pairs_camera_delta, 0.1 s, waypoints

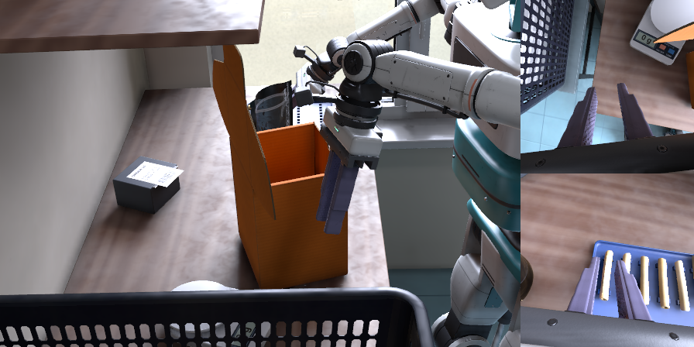R 32 -147 2047, -66 62 42, 3 -54 84, 23. L 108 72 1201, -19 90 39, -24 -43 87, 30. Base. Camera 1045, -6 -84 -54

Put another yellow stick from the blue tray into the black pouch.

R: position x=+0 y=+0 z=-1 rotation rx=-0.1 ry=+0.0 rz=-0.4 | L: position x=+0 y=+1 z=-1 | base forward=+0 left=+0 turn_left=+0.0
